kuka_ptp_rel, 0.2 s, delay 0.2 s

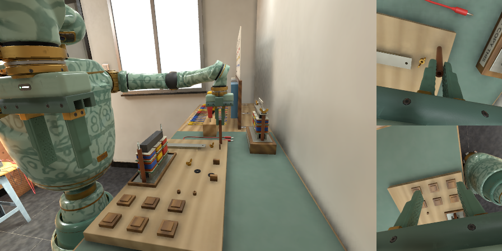R joints 137 71 -112 112 148 -122 -8, 421 -366 236, 0 0 -100, -100 -1 0, 57. L joints 94 26 -78 65 122 -119 -11, 613 200 127, 1 -1 -100, 100 1 1, 12. Torso joints 295. Base. Camera 665 -562 348, -24 93 -29, 97 23 -7

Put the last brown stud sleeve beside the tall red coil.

R: PTP_REL {A1 0.04, A2 0.05, A3 0.00, A4 0.07, A5 0.02, A6 -0.03, A7 0.04}
L: PTP_REL {A1 2.43, A2 0.10, A3 -0.37, A4 0.34, A5 3.14, A6 -2.46, A7 1.92}
L: GRIP(0.0)
